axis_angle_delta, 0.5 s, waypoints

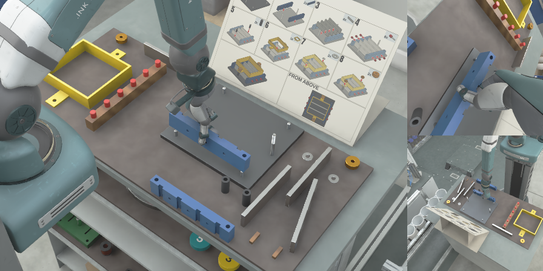R 478 -75 88, 11 -61 -78, 33 76 -55, 0, tips 55 53 112, 21 46 116, 6 40 64. Base. Camera -243 -621 1079, 52 42 -74, 63 -78 0

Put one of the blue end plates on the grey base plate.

position: 0.0 0.0 -0.7; rotation: -0.51 0.78 0.38 0.2; thumb: -2.1 1.9 -0.4; index: -0.4 -1.6 -1.2; middle: 0.0 0.0 0.0
base: 0.0 0.0 0.0
